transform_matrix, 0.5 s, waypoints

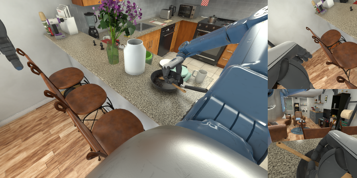R 344 -660 52, -42 44 -79, 49 85 21, 0, tips 26 55 154, 26 80 156, 9 64 89, -14 61 79, -31 59 72. L 695 -34 366, 0 0 -100, -100 0 0, 136, tips 21 15 175, 30 -149 177, 6 -149 178, -18 -150 173, -40 -147 146. Camera 115 -64 571, 51 -52 -69, -71 -70 0
right matrix: -0.763 0.489 -0.423 0.344 0.299 0.846 0.440 -0.660 0.573 0.210 -0.792 0.052; gripper: 0.000; thumb: 0.026 0.055 0.154; index: 0.026 0.080 0.156; middle: 0.009 0.064 0.089; ring: -0.014 0.061 0.079; little: -0.031 0.059 0.072
left matrix: 0.000 -1.000 -0.003 0.695 -1.000 0.000 0.002 -0.034 -0.002 0.003 -1.000 0.366; gripper: 0.136; thumb: 0.021 0.015 0.175; index: 0.030 -0.149 0.177; middle: 0.006 -0.149 0.178; ring: -0.018 -0.150 0.173; little: -0.040 -0.147 0.146

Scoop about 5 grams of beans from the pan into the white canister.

right matrix: -0.810 0.512 -0.287 0.357 0.384 0.831 0.401 -0.658 0.444 0.215 -0.870 0.041; thumb: 0.027 0.067 0.148; index: 0.028 0.069 0.150; ring: -0.015 0.062 0.079; little: -0.030 0.059 0.073
left matrix: 0.000 -1.000 -0.003 0.694 -1.000 0.000 0.002 -0.034 -0.002 0.003 -1.000 0.366
